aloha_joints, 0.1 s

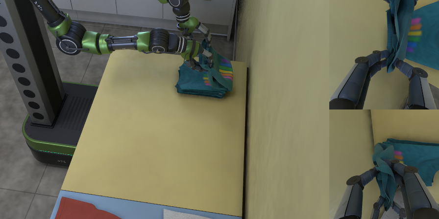R joints -2 18 83 18 -25 165, 766 -169 913, 59 13 -80, -79 -9 -60, 0, tips 0 -10 144, 12 5 145, -12 4 146. L joints -23 35 67 2 -87 16, 762 -52 935, 80 -18 -58, -59 -2 -81, 0, tips 0 19 143, 12 2 145, -12 5 144. Torso joints 627. Base. Camera 777 -1295 1994, -10 63 -77, 99 16 0
[-0.403, 0.615, 1.175, 0.043, -1.513, 0.285, 0.00, 0.000, 0.019, 0.143, 0.012, 0.002, 0.145, -0.012, 0.005, 0.144, -0.034, 0.314, 1.444, 0.308, -0.430, 2.882, 0.00, 0.000, -0.010, 0.144, 0.012, 0.005, 0.145, -0.012, 0.004, 0.146, 0.627, 0.000, 0.000, 0.000]

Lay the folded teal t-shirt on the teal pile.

[-0.415, 0.571, 1.215, 0.044, -1.517, 0.301, 0.00, 0.000, 0.001, 0.135, 0.012, 0.018, 0.136, -0.012, 0.019, 0.136, -0.036, 0.265, 1.467, 0.316, -0.387, 2.876, 0.00, 0.000, 0.012, 0.131, 0.012, -0.011, 0.136, -0.012, -0.016, 0.136, 0.627, 0.000, 0.000, 0.000]
